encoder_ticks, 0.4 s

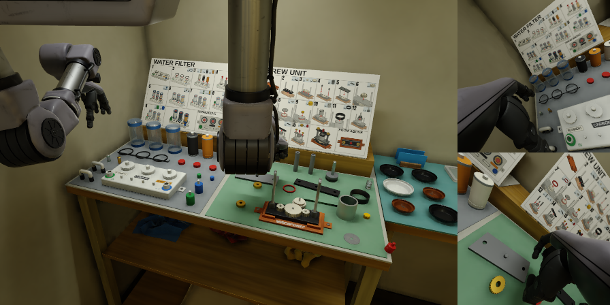R joints -6 0 82 -26 -43 34, 430 -328 70, -2 -11 -99, 93 -37 2, 17, tips 16 25 109, 23 70 110, 5 43 74, -11 40 66, -27 37 59. L joints -5 -12 117 -9 -74 -6, 436 224 236, 0 0 -100, -100 0 0, 96, tips 15 12 123, 26 -105 124, 5 -106 125, -16 -106 122, -40 -102 103. Torso joints 720. Base. Camera -415 -207 569, 88 2 -47, 3 -100 1
1977,2054,2975,1753,1555,2433,17,16,25,109,23,70,110,5,43,74,-11,40,66,-27,37,59,1986,1914,3379,1944,1205,1985,96,15,12,123,26,-105,124,5,-106,125,-16,-106,122,-40,-102,103,720,0,0,2048

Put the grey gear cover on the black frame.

2069,2022,2791,1645,1630,2466,12,16,27,108,23,63,110,5,44,74,-11,40,66,-27,38,59,1986,1915,3379,1946,1204,1986,96,15,12,123,26,-105,124,5,-106,125,-16,-106,122,-40,-102,103,720,0,0,2048
